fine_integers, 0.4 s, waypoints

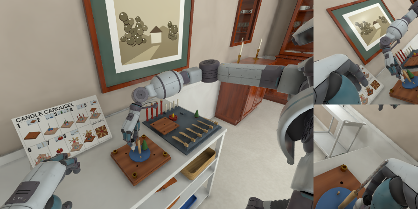R 723 254 112, 0 4 -100, -17 98 4, 3, tips 22 41 152, 24 75 154, 9 55 78. L 559 600 296, 37 -35 -86, -61 60 -51, 62, tips 22 -17 153, 30 -99 154, 6 -99 154. Camera 224 640 664, 56 -68 -47, -77 -63 -2
72307,25364,11223,-2710,31246,579,341,2178,4118,15245,2388,7457,15417,882,5541,7847,55932,59983,29551,-10984,26155,-7176,6159,2153,-1708,15331,2968,-9935,15447,602,-9878,15449

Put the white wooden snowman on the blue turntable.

72347,25418,10160,-2705,31249,582,0,2356,5208,14943,2574,6485,15131,880,5542,7835,55942,59975,29549,-10985,26155,-7175,6179,2169,-1696,15330,2966,-9971,15484,602,-9897,15453
